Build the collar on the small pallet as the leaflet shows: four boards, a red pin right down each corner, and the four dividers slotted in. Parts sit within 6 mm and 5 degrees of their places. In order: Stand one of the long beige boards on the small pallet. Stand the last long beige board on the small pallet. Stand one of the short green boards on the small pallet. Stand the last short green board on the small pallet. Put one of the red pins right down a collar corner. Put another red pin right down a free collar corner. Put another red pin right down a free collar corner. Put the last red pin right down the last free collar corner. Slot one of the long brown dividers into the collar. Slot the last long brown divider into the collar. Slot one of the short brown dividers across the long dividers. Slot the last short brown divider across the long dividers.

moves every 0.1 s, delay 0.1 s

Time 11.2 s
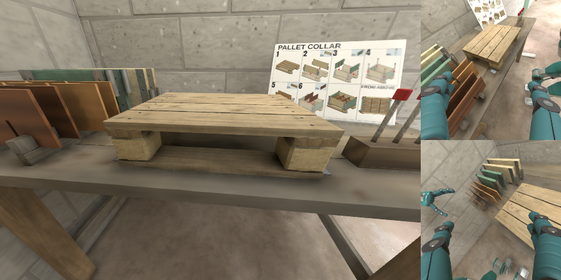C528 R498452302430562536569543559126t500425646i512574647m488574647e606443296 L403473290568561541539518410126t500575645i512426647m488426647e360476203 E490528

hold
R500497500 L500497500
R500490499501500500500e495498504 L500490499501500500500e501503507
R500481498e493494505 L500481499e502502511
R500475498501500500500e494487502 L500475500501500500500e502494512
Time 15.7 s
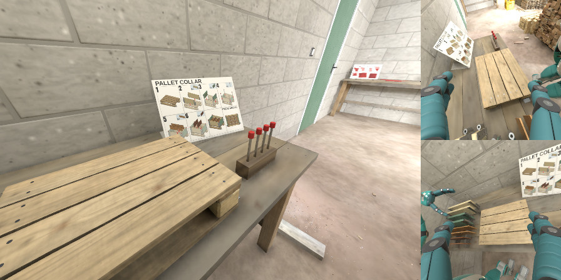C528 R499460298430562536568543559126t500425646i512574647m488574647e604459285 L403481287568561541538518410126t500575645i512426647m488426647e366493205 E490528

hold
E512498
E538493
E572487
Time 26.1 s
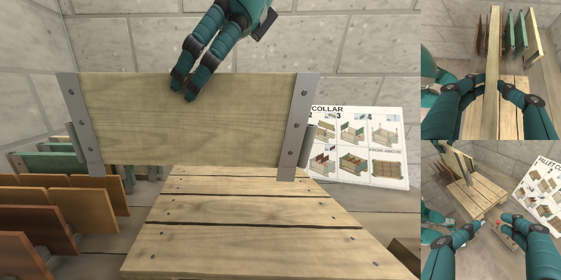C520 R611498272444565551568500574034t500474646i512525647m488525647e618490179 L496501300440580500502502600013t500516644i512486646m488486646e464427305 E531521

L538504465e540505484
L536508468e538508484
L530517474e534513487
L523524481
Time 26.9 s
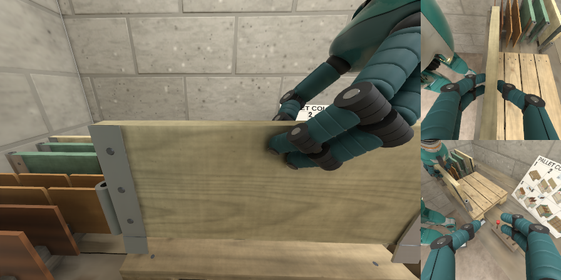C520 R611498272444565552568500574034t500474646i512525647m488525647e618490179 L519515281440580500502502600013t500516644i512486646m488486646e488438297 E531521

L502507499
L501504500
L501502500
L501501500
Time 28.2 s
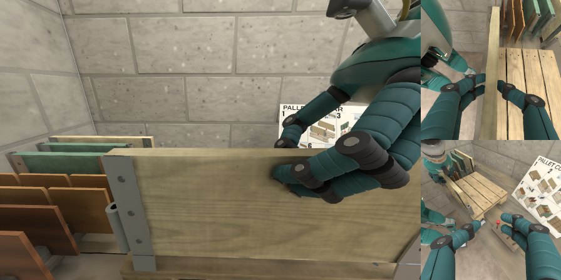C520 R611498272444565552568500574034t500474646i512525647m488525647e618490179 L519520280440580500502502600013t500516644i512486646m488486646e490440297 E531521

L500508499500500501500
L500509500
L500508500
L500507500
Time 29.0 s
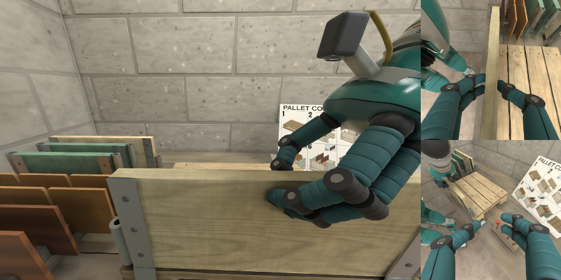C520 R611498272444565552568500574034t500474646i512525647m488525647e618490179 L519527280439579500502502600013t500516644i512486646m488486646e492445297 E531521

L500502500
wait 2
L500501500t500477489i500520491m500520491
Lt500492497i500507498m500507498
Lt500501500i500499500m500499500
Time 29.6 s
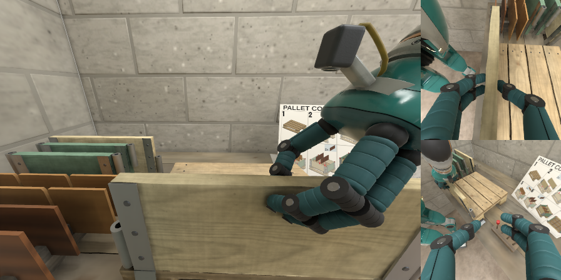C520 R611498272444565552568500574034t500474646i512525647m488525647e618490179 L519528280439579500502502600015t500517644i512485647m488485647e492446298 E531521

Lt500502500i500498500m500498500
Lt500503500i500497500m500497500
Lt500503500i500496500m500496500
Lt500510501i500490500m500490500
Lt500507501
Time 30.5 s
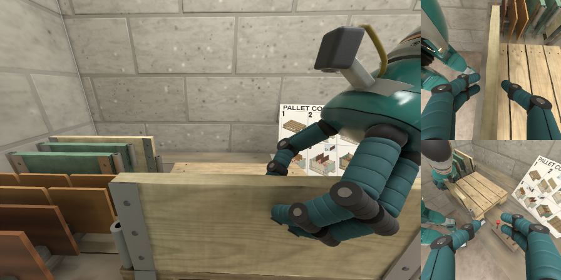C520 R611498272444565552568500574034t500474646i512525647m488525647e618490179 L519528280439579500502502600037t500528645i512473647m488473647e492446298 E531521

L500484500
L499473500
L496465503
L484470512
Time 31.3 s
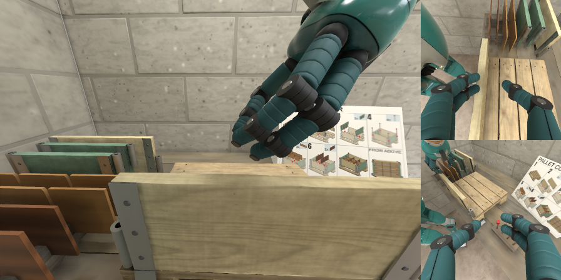C520 R611498272444564552568500574034t500474646i512525647m488525647e618490179 L506512291439579500502502600038t500528645i512473647m488473647e473434305 E531521

L459505531500500501500
L460504531500500502500e465497511
L459505531
L459505531
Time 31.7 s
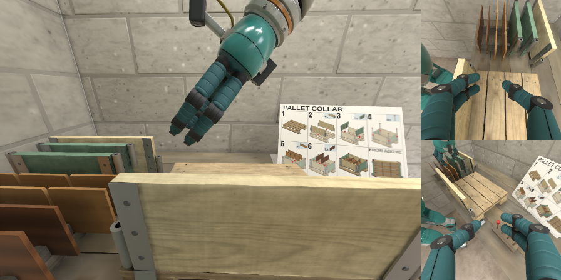C520 R611498272444564552568500574034t500474646i512525647m488525647e618490179 L488514305438578500502502600038t500528645i512473647m488473647e457433311 E531521

L459505531
L460504531
L460504531501501501500
L459505531
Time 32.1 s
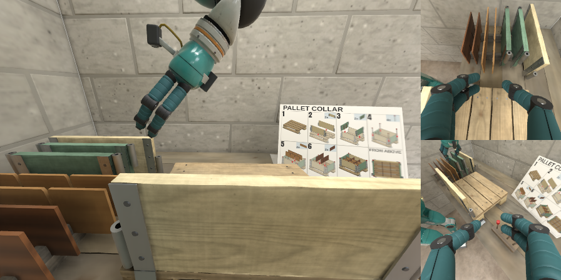C520 R611498272444564552568500574034t500474646i512525647m488525647e618490179 L470517319438578500502502600038t500528645i512473647m488473647e440435314 E531521

L459505531e468502499
L459505531500500501500
L460504530
L459505531501500501500
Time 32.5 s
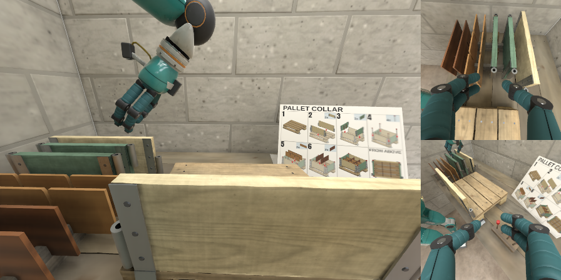C520 R611498272444564552568500574034t500474646i512525647m488525647e618490179 L452519332437578500502502600038t500528645i512473647m488473647e425437314 E531521

L459505531501501501500
L460505531
L459505531
L460505530501500501500e478512497
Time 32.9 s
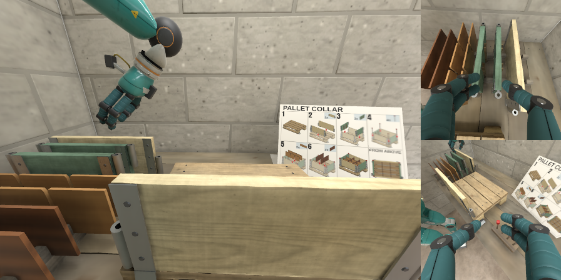C520 R611498272444564552568500574034t500474646i512525647m488525647e618490179 L434521346436577501503501600038t500528645i512473647m488473647e414440312 E531521

L460506530
L462510529501501501500
L466515526e489516501
L472519521
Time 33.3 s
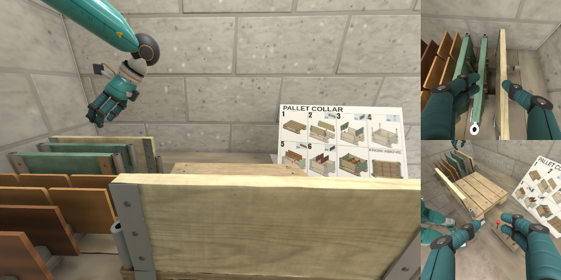C520 R611498272444565552568500574034t500474646i512525647m488525647e618490179 L417525360436576501503501600038t500528645i512473647m488473647e408447312 E531521

L479520516
L487515511
L492509507
L496505503
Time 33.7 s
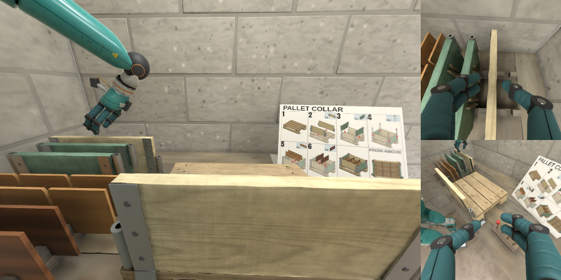C520 R611498272444565552568500574034t500474646i512525647m488525647e618490179 L409532366435576502503501600038t500528645i512473647m488473647e407451313 E531521

L499503501
L500501501500500501500
hold
hold
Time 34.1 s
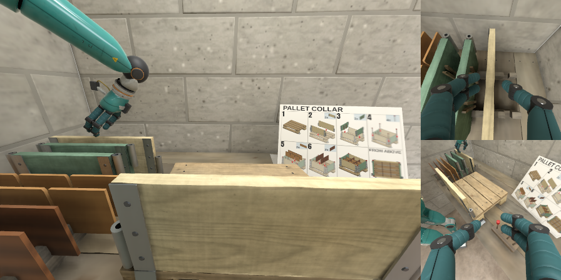C520 R611498272444565552568500574034t500474646i512525647m488525647e618490179 L408533367435576502504500600038t500528645i512473647m488473647e408451314 E531521

hold
L499510499t500495500i500505500m500505500
L499520499
L500526499t500495500i500505500m500505500
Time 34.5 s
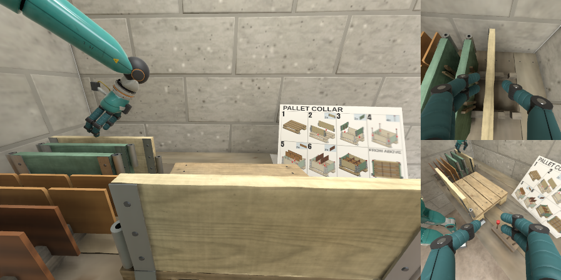C520 R611498272444565552568500574034t500474646i512525647m488525647e618490179 L408537366435576502503501600033t500526645i512475647m488475647e409453315 E531521

L501525500t500495500i500505500m500505500
L500518500t500495500i500505500m500505500
L500509500t500495500i500505500m500505500
Lt500495500i500505500m500505500
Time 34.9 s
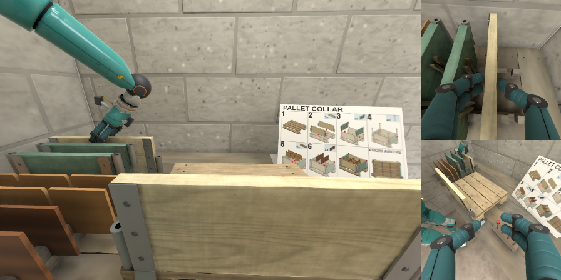C520 R611498272444565552568500574034t500474646i512525647m488525647e618490179 L408545366435576502503501600021t500520645i512481647m488481647e411457316 E531521

Lt500495500i500505500m500505500
Lt500499500i500501500m500501500
Lt500487495i500510496m500510496
Lt500475487i500520491m500520491
L500499500t500468481i500527487m500526487
L501492501i500526487
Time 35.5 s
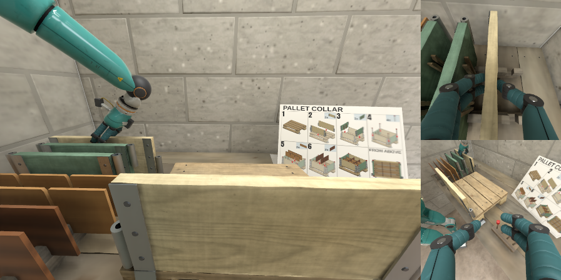C520 R611498272444565552568500574034t500474646i512525647m488525647e618490179 L408546366435576502503501600014t500515645i512484646m488484646e411457316 E531521

L501483501t500469481i500527487m500526487
L501471501499499500500
L502462500
L502454500
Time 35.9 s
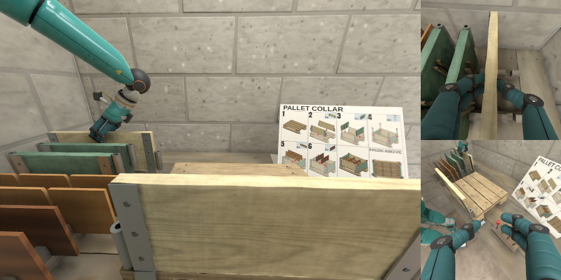C520 R611498272444565552568500574034t500474646i512525647m488525647e618490179 L408537367435576500503502600013t500515645i512484646m488484646e408453314 E531521

L501450500e492480491
L500447500e493479490
L502446499e493481490
L508448497499505501500e492483489
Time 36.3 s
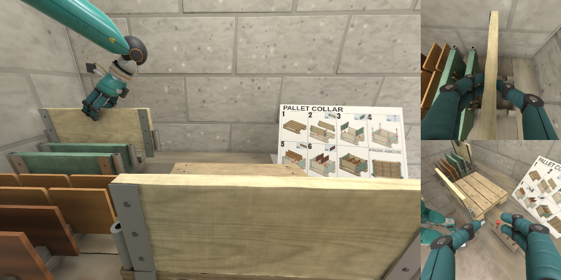C520 R611498272444565552568500574034t500474646i512525647m488525647e618490179 L408516367435576501503501600013t500515644i512484646m488484646e404444309 E531521

L515455495499512501500e492486490
L523468494500520500500e490486488
L528485492500525500500
L530495491500527501500
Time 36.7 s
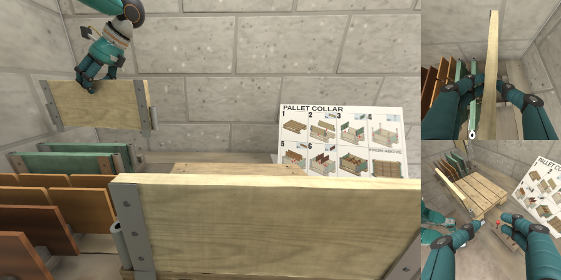C520 R611498272444565552568500574034t500474646i512525647m488525647e618490179 L415500365437576515525502597013t500515644i512484646m488484646e400439305 E531521

L531497491500527500500
L531498492500527500500
L531498491500527500500
L530498491499527500500
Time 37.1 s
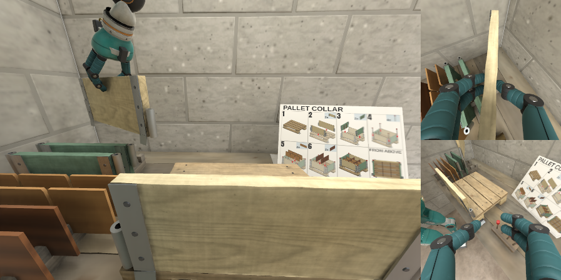C520 R611498272444565552568500574034t500474646i512525647m488525647e618490179 L429499362448575540562502578013t500515644i512484646m488484646e396438302 E531521

L530497492499527500500
L530498492500527500500
L530498492500527499500
L530498492499527499500e492499492
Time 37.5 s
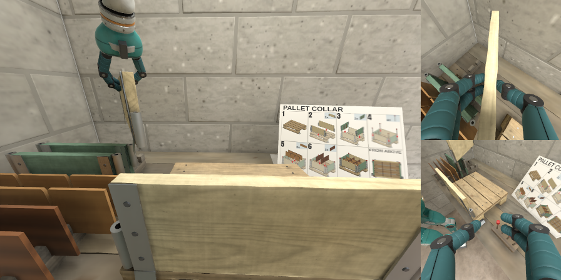C520 R611498272444565552568500574034t500474646i512525647m488525647e618490179 L443499358468576557589502546013t500515644i512484646m488484646e392439299 E531521

L530499493500527500500
L531500493500527500500
L532500494500527500500
L532501495500528500500
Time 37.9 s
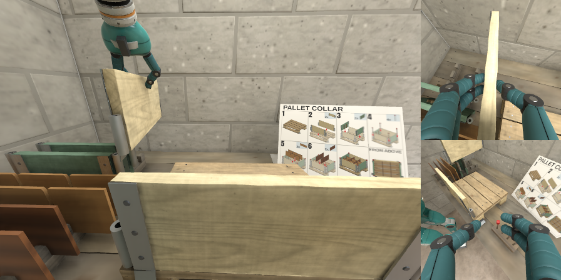C520 R611498272444565552568500574034t500474646i512525647m488525647e618490179 L457499356494576565600502507013t500515644i512484646m488484646e390439298 E531521

L532502496500528500500
L533502497500527500500
L533503497499527500500
L534504497499527499500e506498503
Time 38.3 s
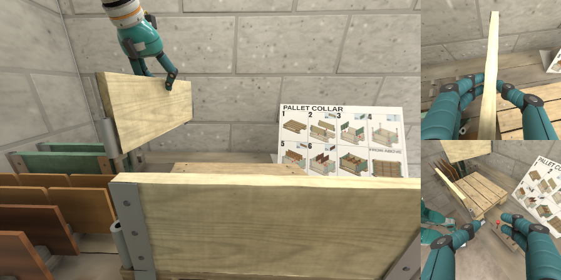C520 R611498272444565552568500574034t500474646i512525647m488525647e618490179 L472501354520576562594503466013t500515644i512484646m488484646e390440298 E531521

L535505498500527499500e510497506
L535505499500527500500e512497508
L535506498499528500500e515498511
L535505498499528500500e518497511
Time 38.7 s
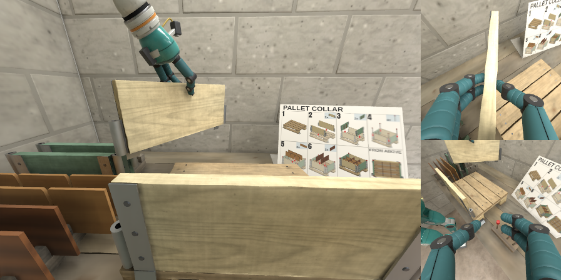C520 R611498272444565551568501574034t500474646i512525647m488525647e618490179 L488504353543576548572503431013t500515644i512484646m488484646e395439302 E531521

L536504499500528500500
L536505499500527500500
L536506499500527499500
L534509500500527499500
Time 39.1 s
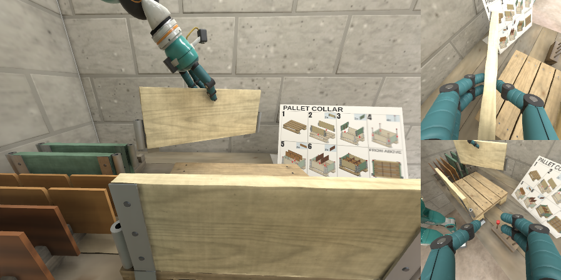C520 R611498272444565552568500574034t500474646i512525647m488525647e618490179 L504507352559576526538502407013t500515644i512484646m488484646e406440309 E531521

L532513500500525500500t500470483m500527487
L525517498500519499500
L517518498500513499500
L509515499500508500500
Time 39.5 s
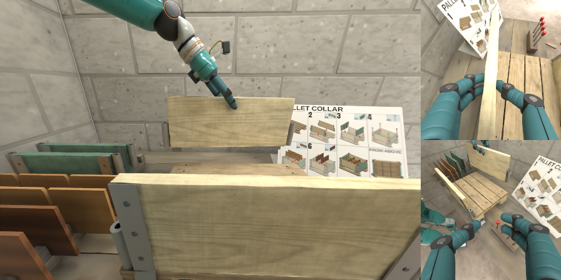C520 R611498272444565551568500574034t500474646i512525647m488525647e618490179 L517514351565576505506502400013t500515644i512484646m488484646e416450316 E531521

L506510499500505500500
L503506499500503500500
L502504499501502500500
L501502500
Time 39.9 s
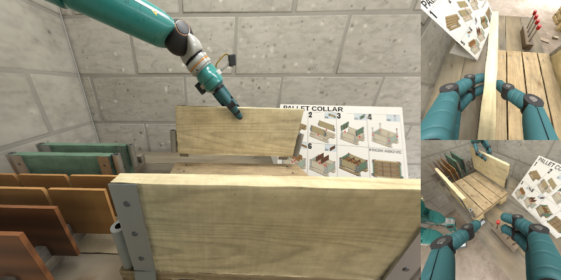C520 R611498272444565552568500574034t500474646i512525647m488525647e618490179 L520519351565576501499502400013t500515644i512484646m488484646e418453318 E531521

L500501500
L500500500
L500500500500501500500
hold
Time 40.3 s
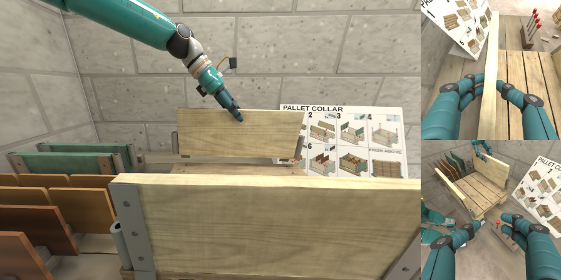C520 R611498272444565552568500574034t500474646i512525647m488525647e618490179 L520520351565576501498502400013t500515644i512484646m488484646e419454318 E531521

hold
hold
hold
hold
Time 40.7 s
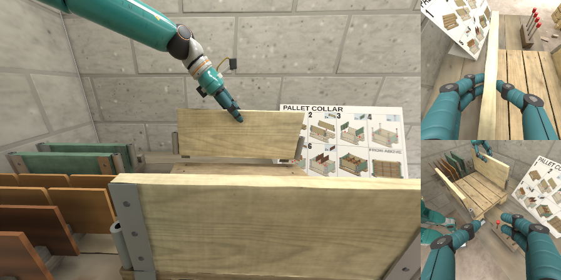C520 R611498272444565552568500574034t500474646i512525647m488525647e618490179 L520520351565576500498502400013t500515644i512484646m488484646e419454318 E531521

L499498499
hold
L500497499
L500497499
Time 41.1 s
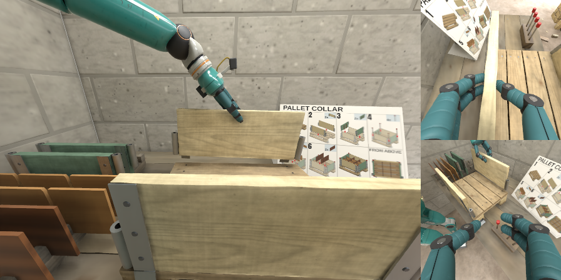C520 R611498272444565552568500574034t500474646i512525647m488525647e618490179 L520520351565576500498502400013t500515644i512484646m488484646e419454318 E531521

hold
hold
L499504500500499499500
L499509499501498498500
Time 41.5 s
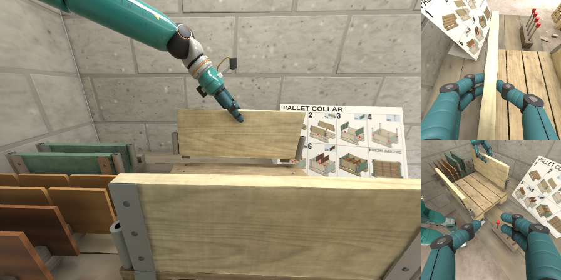C520 R611498272444565552568500574034t500474646i512525647m488525647e618490179 L520520351565576500498502400013t500515644i512484646m488484646e418454318 E531521

L499511498
L499509499
L500508499
L500505499
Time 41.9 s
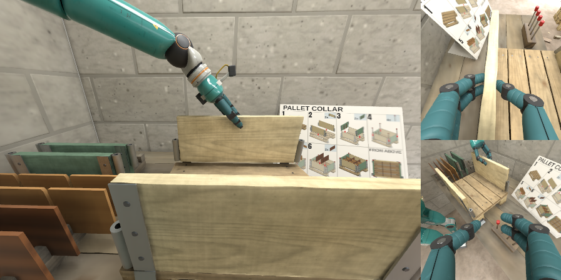C520 R611498272444565552568500574034t500474646i512525647m488525647e618490179 L520525351566575502499503400013t500515644i512484646m488484646e418456318 E531521

L500503499
L499503499
L499502500
hold
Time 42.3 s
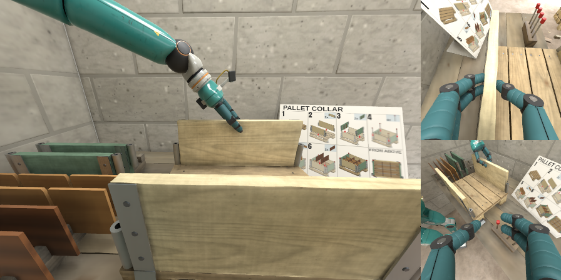C520 R611498272444565552568500574034t500474646i512525647m488525647e618490179 L520528351566575502499503400013t500515644i512484646m488484646e419457319 E531521

Li500528486
hold
L500501500t500477489i500522491m500521491
Lt500492497i500508498m500507498
Lt500501500i500499500m500499500
Lt500502500i500498500m500498500
Lt500502500i500497500m500497500
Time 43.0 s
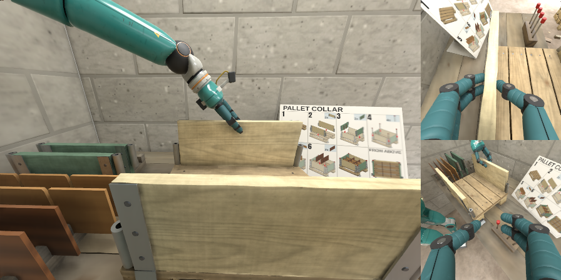C520 R611498272444565552568500574034t500474646i512525647m488525647e618490179 L520528351566575502499503400017t500517645i512483647m488483647e419457319 E531521

Lt500503500i500496500m500496500
Lt500510500i500491500m500491500
hold
hold
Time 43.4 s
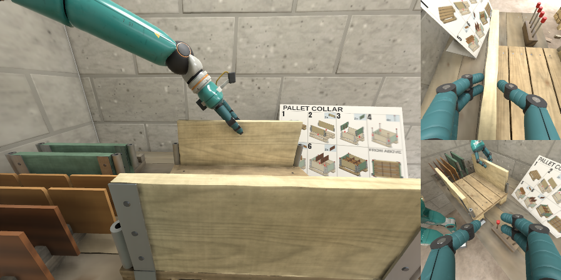C520 R611498272444565552568501574034t500474646i512525647m488525647e618490179 L520528351566575502499503400030t500524645i512477647m488477647e419458319 E531521

hold
L500498500
L500491500e500492498
L500482500
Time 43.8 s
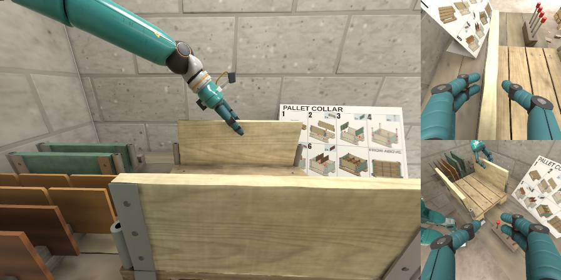C520 R611498272444565552568500574034t500474646i512525647m488525647e618490179 L520527351566575502499503400038t500528645i512473647m488473647e419456318 E531521

L498471500
L493465502
L478469508
L461480513499501500500
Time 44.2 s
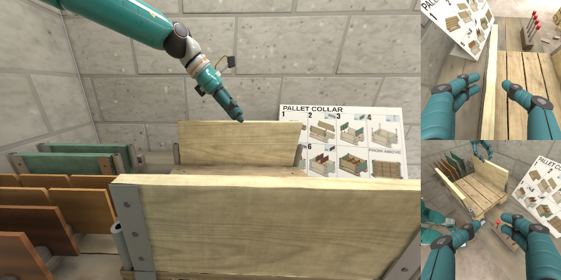C520 R611498272444565552568500574034t500474646i512525647m488525647e618490179 L518515351566575502499503400038t500528645i512473647m488473647e414451316 E531521

L451490516498501499500
L449496517498501499500e471503488
L450499517499502500500e475502488
L450500516499502500500e478502488
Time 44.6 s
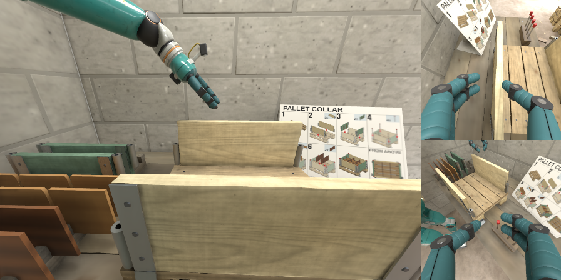C520 R611498272444565551568501574034t500474646i512525647m488525647e619490179 L497511359567574500498501400038t500528645i512473647m488473647e401452311 E531521

L450504516
L449509515
L450516514499500500500
L454517514499500499500
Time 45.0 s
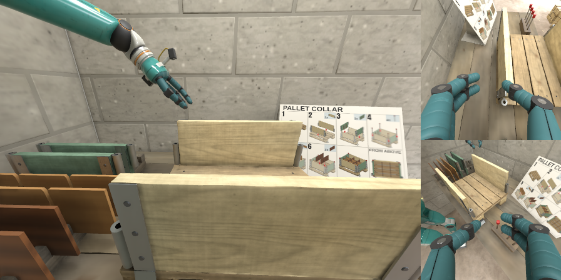C520 R611498272444565552568500574034t500474646i512525647m488525647e618490179 L474514366567574498497501400038t500528645i512473647m488473647e393455306 E531521

L462516511
L469513509
L474511507e495510499
L473512505e491518497
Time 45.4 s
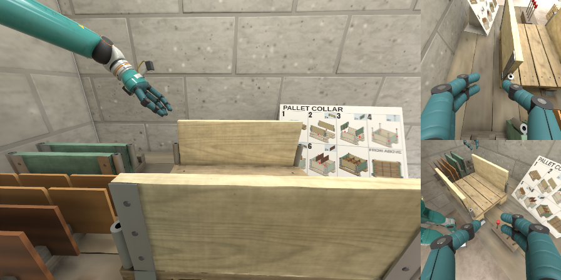C520 R611498272444565552568500574034t500474646i512525647m488525647e618490179 L458520370568574498497500400038t500528645i512473647m488473647e390459305 E531521

L468512503500500501500e487524494
L466511501500500502500e486525492
L462511496500500503500e484521489
L457511490500500505500e481515485
